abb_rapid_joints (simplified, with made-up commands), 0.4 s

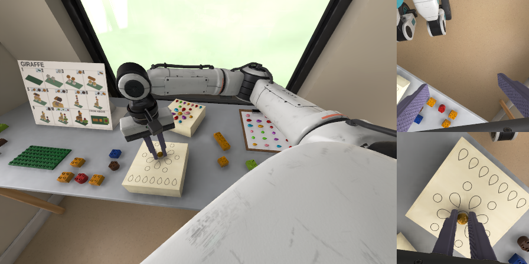R joints 84 31 -78 105 87 -100 87, 427 -103 87, 0 0 -100, 22 98 0, 20. L joints 131 62 -94 111 -58 113 -125, 344 290 298, 0 0 -100, 0 100 0, 128. Torso joints 239. Base. Head -37 46. Camera 134 -49 470, 55 -42 -72, -61 -80 0
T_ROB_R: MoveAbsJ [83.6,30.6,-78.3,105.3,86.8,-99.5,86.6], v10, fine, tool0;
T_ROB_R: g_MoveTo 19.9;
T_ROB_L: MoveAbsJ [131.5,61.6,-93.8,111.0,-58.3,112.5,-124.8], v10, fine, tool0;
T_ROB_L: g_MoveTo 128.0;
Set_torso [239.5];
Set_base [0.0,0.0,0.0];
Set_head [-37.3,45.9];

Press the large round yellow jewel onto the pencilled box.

T_ROB_R: MoveAbsJ [82.3,30.8,-79.1,105.5,85.3,-98.3,86.4], v30, fine, tool0;
T_ROB_R: g_MoveTo 0.0;
T_ROB_L: MoveAbsJ [131.4,61.5,-93.8,110.8,-58.3,112.5,-124.8], v10, fine, tool0;
Set_head [-37.2,45.9];
